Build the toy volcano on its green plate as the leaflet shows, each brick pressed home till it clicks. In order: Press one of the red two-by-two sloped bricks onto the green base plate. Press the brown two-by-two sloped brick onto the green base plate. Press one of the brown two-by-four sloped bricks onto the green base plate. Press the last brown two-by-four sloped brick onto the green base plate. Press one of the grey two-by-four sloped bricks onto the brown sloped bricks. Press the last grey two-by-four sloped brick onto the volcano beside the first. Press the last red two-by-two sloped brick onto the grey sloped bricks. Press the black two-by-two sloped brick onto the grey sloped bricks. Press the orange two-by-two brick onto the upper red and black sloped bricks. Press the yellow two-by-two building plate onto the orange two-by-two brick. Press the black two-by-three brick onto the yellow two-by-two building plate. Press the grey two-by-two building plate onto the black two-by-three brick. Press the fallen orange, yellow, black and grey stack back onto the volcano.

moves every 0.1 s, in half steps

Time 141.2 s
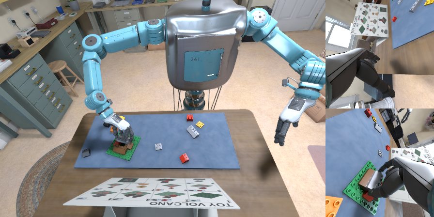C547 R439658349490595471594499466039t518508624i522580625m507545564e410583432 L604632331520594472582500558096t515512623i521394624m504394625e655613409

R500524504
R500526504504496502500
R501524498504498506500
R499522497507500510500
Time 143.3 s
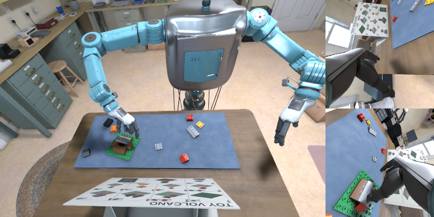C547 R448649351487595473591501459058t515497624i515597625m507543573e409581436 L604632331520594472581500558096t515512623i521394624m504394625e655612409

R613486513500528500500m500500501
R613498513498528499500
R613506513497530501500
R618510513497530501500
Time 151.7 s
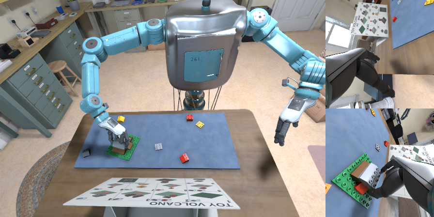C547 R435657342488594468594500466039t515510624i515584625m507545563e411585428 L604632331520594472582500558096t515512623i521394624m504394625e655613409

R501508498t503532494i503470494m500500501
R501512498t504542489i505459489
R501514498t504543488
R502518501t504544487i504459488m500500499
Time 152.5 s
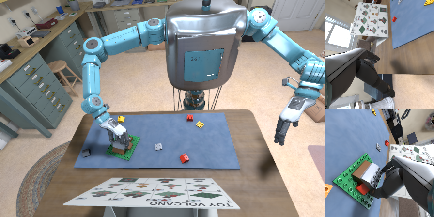C547 R435659343488594467594500466038t513511624i513582625m507545563e411585428 L604632332520594472582500558096t515512623i521394624m504394625e655613409

R500524496507498510500e506496483
R500524496506500507500
R499524497503500504500
hold
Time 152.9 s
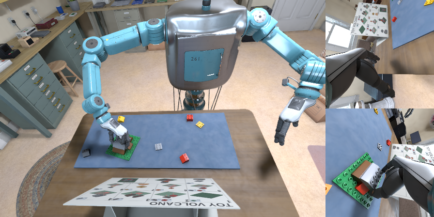C547 R435659342484594468594504466038t514510624i513581624m507545563e412584427 L604632332520594472582500558096t515512623i521394624m504394625e655612409

hold
R496514498502500496500t502524497i503479497
R496508498500500491500t500501500i500499500
R497504496t500499500i500501500
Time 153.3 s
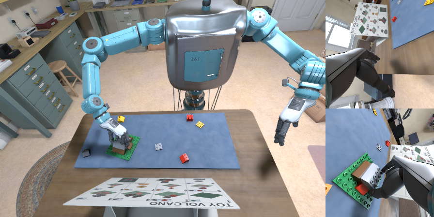C547 R435659342488594468594501467040t513509624i513582624m507545563e411584428 L604632331520594472581500558096t515512623i521394624m504394625e655613409

R497500496t500499500i500501500
R499496497t500499500i500501500
R500494500t500498500i500502500
R500488500t501493500i501508501m500499504
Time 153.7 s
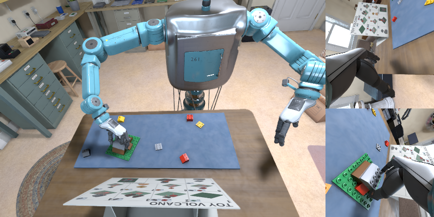C547 R435658342488594468594501467043t514506624i513584624m507545563e411584428 L604632331520594472581500558096t515512623i521394624m504394625e655612409

R503480499t501492500i501510501m500498507
R512474497t501495500i502506500m500498507
R522472495t501499500m500500506
R530480492t501501500i501499500m500501505
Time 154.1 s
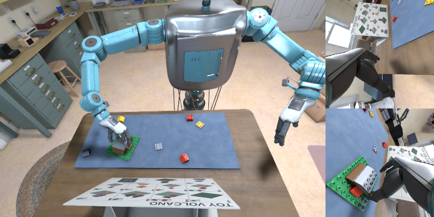C547 R437653342488594468594501466053t515500624i515593625m507542570e411583428 L604632331520594472581500558096t515512623i521394624m504394625e655612409

R535490492
R525496494t500501500
hold
hold
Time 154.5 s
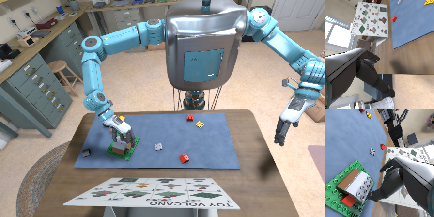C547 R442652341488594468594501466052t515501624i515592625m507543574e411583427 L604632331520594472581500558096t515512623i521394624m504394625e655612409

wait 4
R497502501
hold
R500500500
hold
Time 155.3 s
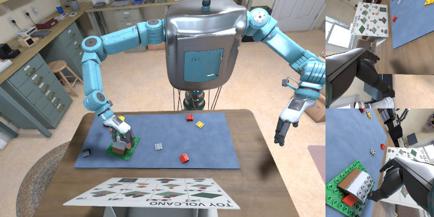C547 R442652341488594468594500466052t515501624i515592625m507543574e411583427 L604632331520594472582500558096t515512623i521394624m504394625e655612409

R503498499500502500500t500504500i500497500
R520496496500508500500t500510500i500491500
R542492491500514500500t500503500i500498500
R566490487499522502500t501513500i501489500m500500499
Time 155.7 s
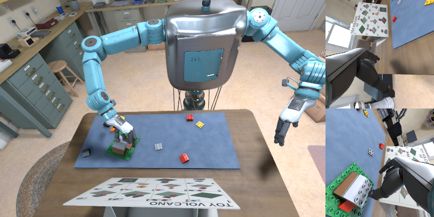C547 R445651340487594469593501463043t515507624i515586625m507543574e412582426 L604632331520594472582500558096t515512623i521394624m504394625e655612409

R581490483497530501500t500502500i500498500m500500501e511482467
R591492481497532501500t500505500i500495500e518490457
R589496480498532499500t500511499i501489499m500500499e522510453
R591502481498532499500t500501500i500498500m499500500e530526446
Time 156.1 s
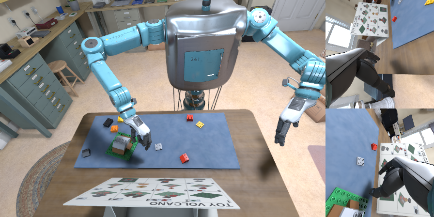C547 R464650336479593471582501442032t515514624i515579625m507543574e415581418 L604632331520594472581500558096t515512623i521394624m504394625e655612409

R601508477497538501500t500508499i500491499m500500499e545536428
R615510472497542501500t499495500i499505500m500500501e563538412
R617514471496544500500t500496500e582538404
R615516472495542502500t500495501
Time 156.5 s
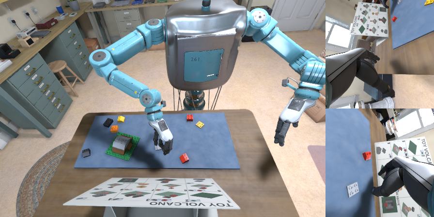C547 R487652331470593478562501421031t515515624i515578625m506543574e428589400 L604632331520594472581500558096t515512623i521394624m504394625e655613409

R604518476496538503500
R589516480497534501500
R566514487500524500500
R544510490500516500500
